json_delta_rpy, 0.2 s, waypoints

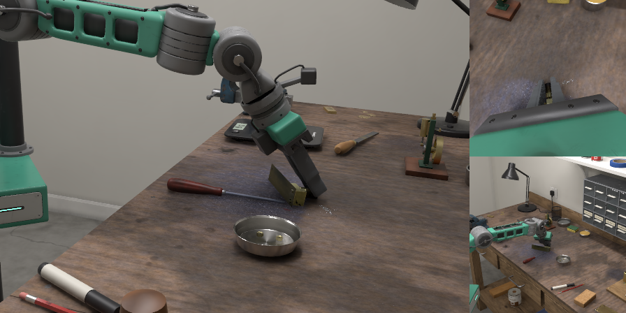R 547 550 25, 17 54 -82, 98 -21 6, 16. Camera 1207 6 338, -82 48 -31, 49 87 6

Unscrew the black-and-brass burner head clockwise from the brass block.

{"arm": {"position": {"x": -1.9, "y": -0.7, "z": -1.4}, "rotation": {"roll": -3.0, "pitch": -10.4, "yaw": 1.8}, "grip": 0.00}}
